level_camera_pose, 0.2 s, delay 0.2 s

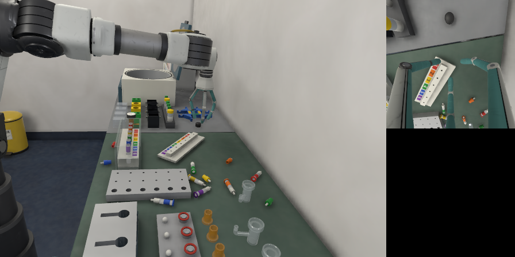R 76 440 1125, 0 100 -1, 88 0 -48, 60, tips 0 -36 199, 32 18 199, -31 18 199. Base. Camera 541, 3 40 91, 100 -8 0
R519610531500600499588500452060t500500500i500500500m500500500 B500500500

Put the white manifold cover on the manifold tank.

R519610531500600500588500452061 B492505501
